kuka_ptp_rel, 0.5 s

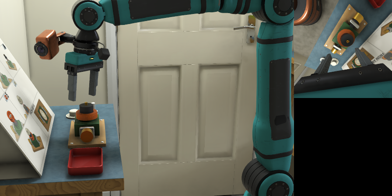R joints -22 -2 99 0 77 46, 621 222 990, 10 3 -99, 41 91 7, 74. Camera 245 1360 1344, 16 -94 -30, -99 -16 0

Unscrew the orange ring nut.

PTP_REL {A1 -2.33, A2 1.24, A3 2.08, A4 0.25, A5 0.41, A6 8.85}
